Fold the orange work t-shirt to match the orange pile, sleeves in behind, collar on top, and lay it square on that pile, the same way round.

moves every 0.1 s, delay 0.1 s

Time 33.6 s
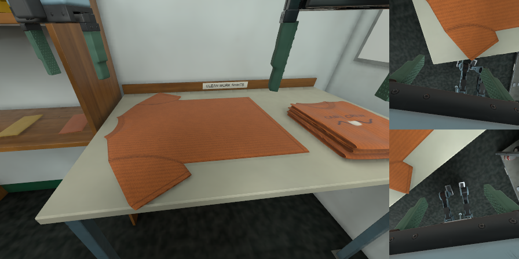C533 R539517298499600500596501472110e590495250 L441520328500600500596500473110e393487273 E516533

hold
E490501
E465502
E431504
E400506
E383507
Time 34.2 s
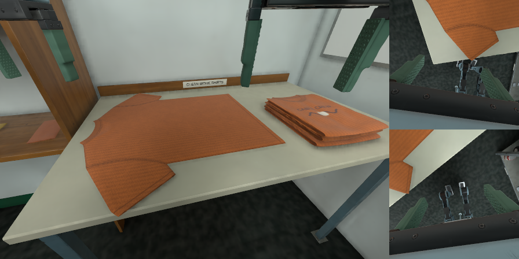C534 R526517304499600500599501489110e585495265 L425520317500600500599500490110e387487254 E506534

E385507
E406505
E441503
hold
hold
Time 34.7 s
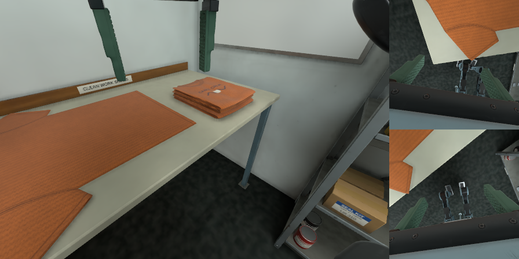C535 R486517309499600500592501539110e556494303 L392519271500600500592500539110e389486198 E477535

hold
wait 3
E500502
E500517
E500544
E500578
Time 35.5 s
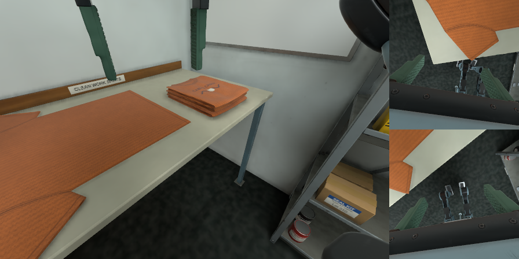C536 R485516309499600500591501541110e555494304 L391519269500600500591500541110e390486196 E476536

E500609
E507623
E550589
E584548
E596517
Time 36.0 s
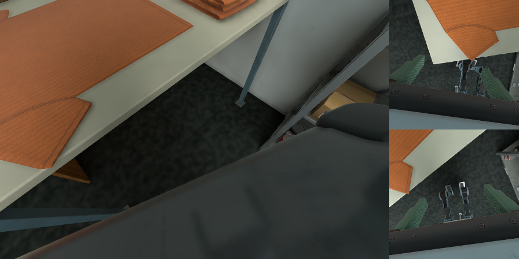C563 R486508314499600500592501539110e556486309 L392510277500600500592500540110e389478203 E477563

E576505
hold
hold
hold
hold
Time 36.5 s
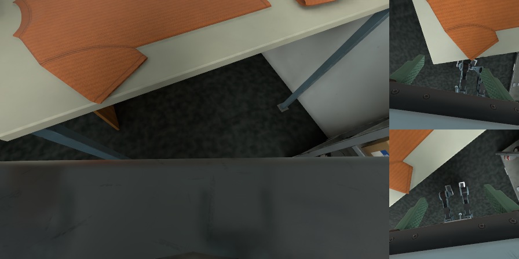C569 R518506314499600500600501501110e580484282 L416509316500600500600500501110e385476249 E500569

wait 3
B501499501
B503496504
B507491510
B511486516
B516480521
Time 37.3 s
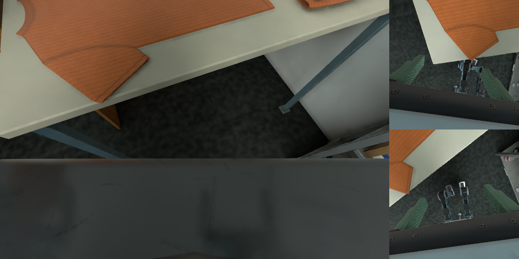C569 R518506314499600500600501500110e581484282 L416509317500600500600500501110e385476250 E500569

B520476526
B523472531
B525470534
B527467536
B529465538
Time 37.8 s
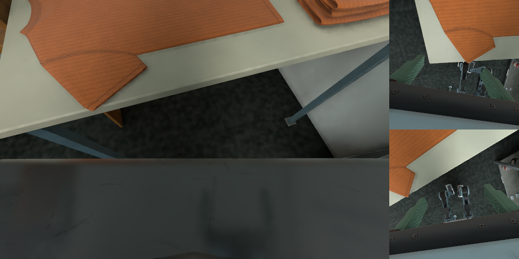C569 R518506314499600500600501500110e580484282 L416509317500600500600500501110e385476250 E500569

B529465539
B530465540
B529466539
B527467537
B526469535
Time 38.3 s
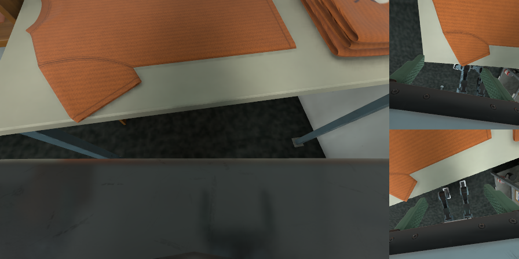C569 R518506314499600500600501500110e580484282 L416509316500600500600500501110e385476250 E500569

B523472531
B520476527
B516480522
B512484517
B508490511
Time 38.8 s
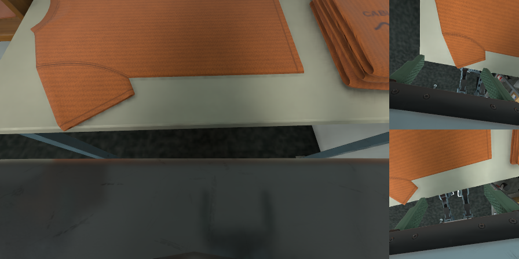C569 R518506314499600500600501500110e580484282 L416509316500600500600500501110e385476250 E500569

B504495505
hold
hold
hold
hold
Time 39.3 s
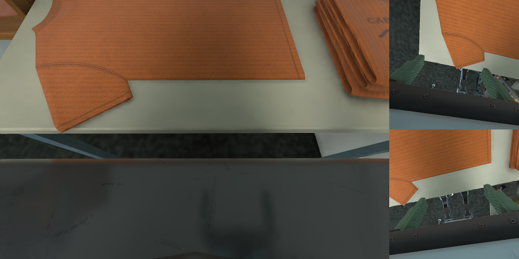C569 R518506314499600500600501500110e580484282 L416509316500600500600500501110e385476250 E500569

hold
E501494
E501484
E500478
E500482
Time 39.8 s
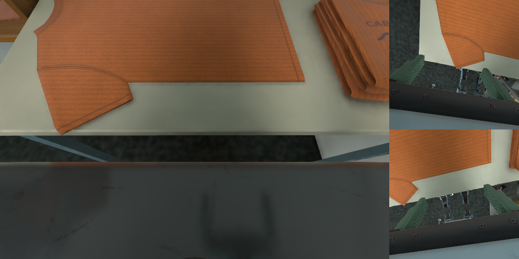C568 R518507314499600500600501500110e580484282 L417509316500600500600500500110e385476250 E500568

hold
hold
hold
hold
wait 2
R506500503 L501502498
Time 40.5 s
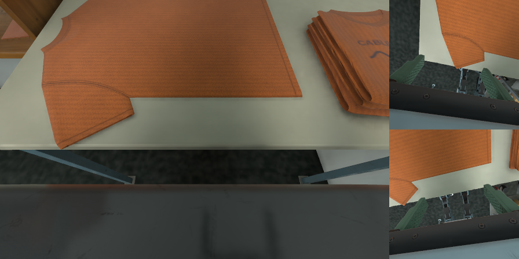C564 R518508313499600500600501500110e581485280 L417510315500600500600500500110e385477249 E500564

R513500505 L502504496
R517500507 L503505494
R518500507 L504506493
R519500507 L504508492
R520501507 L504510492
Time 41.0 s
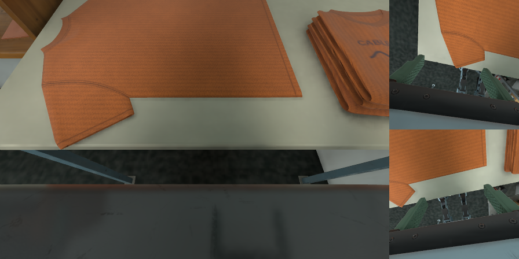C564 R524508315499600500600501500110e585487280 L418512313500600500600500500110e384478247 E500564

R522501505 L505511491
R522501503 L506512489
R524505502e518504494 L506514488
R524510500 L506515488500500500493
R525517499 L507517486
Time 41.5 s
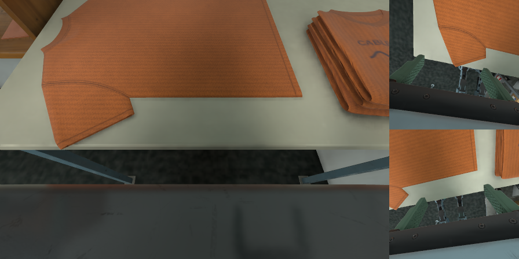C564 R535508318499600500600501500110e593490278 L420518308500600501600500500110e380479244 E500564

R525524499 L508519484500500500486
R522530498 L510523482
R517532497500500500484 L510525481500500500489
R512533496e520515495 L511527479
R508534495499500500474e517514495 L511529478499500499490
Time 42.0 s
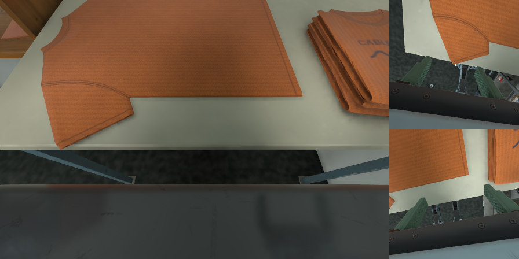C564 R549522317499600501600501500104e606498276 L425530299500600501600500500081e376482240 E500564

R506535494e516516496 L511530479
R506538494500500500484e515518497 L510531481500500500490
R505537493e514516496 L509529484
R504537493500500500491 L507528485500500500494
R501533495 L505526490
